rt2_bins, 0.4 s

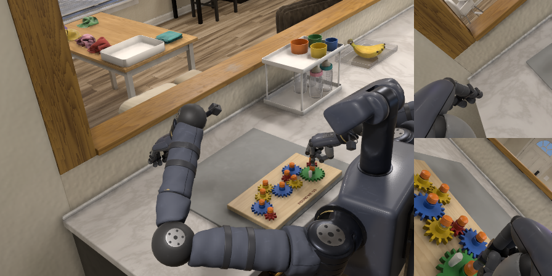R 374 -347 78, 25 8 -96, 92 28 26, 0, tips 21 44 80, 17 48 125, 6 43 75, -10 40 67, -22 39 60. L 541 159 319, 0 0 -100, -99 13 0, 96, tips 15 12 123, 21 -106 124, 4 -106 125, -13 -107 122, -28 -104 102. Base. Camera -273 999 1109, 55 -66 -52, -80 -59 -10

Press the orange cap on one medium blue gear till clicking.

0 161 136 137 128 128 123 255 128 128 128 128 127 128 128 128 128 128 128 128 128 128 128 128 128 128 128 128 128 0 128 128 128 128 128 128 128 128 128 128 128 128 128 128 128 128 128 128
